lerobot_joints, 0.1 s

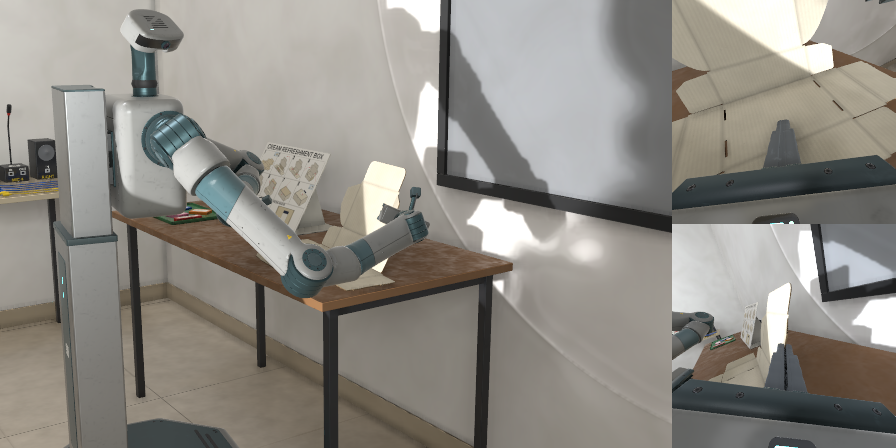R joints 34 37 -26 86 120 -55 -46, 700 -160 164, 33 94 -8, 85 -34 -40, 2. L joints 68 21 -117 133 -3 -97 106, 505 15 20, 79 -21 -57, -26 -97 0, 0. Torso joints 655. Base. Camera -464 -2239 652, 42 88 -21, 90 -43 0
{"right_j1.pos": 33.6, "right_j2.pos": 36.8, "right_j3.pos": -26.0, "right_j4.pos": 86.0, "right_j5.pos": 119.5, "right_j6.pos": -54.7, "right_j7.pos": -46.4, "right_grip.pos": 1, "left_j1.pos": 67.7, "left_j2.pos": 21.4, "left_j3.pos": -117.2, "left_j4.pos": 133.4, "left_j5.pos": -3.0, "left_j6.pos": -97.3, "left_j7.pos": 106.4, "left_grip.pos": 0, "t1.pos": 654.5, "forward.pos": 0.0, "left.pos": 0.0, "turn_left.pos": 0.0}

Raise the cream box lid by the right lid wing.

{"right_j1.pos": 31.3, "right_j2.pos": 34.0, "right_j3.pos": -21.1, "right_j4.pos": 83.4, "right_j5.pos": 124.9, "right_j6.pos": -63.9, "right_j7.pos": -62.0, "right_grip.pos": 0, "left_j1.pos": 67.7, "left_j2.pos": 21.5, "left_j3.pos": -117.2, "left_j4.pos": 132.6, "left_j5.pos": -1.6, "left_j6.pos": -96.2, "left_j7.pos": 106.3, "left_grip.pos": 0, "t1.pos": 653.9, "forward.pos": 0.0, "left.pos": 0.1, "turn_left.pos": 0.0}
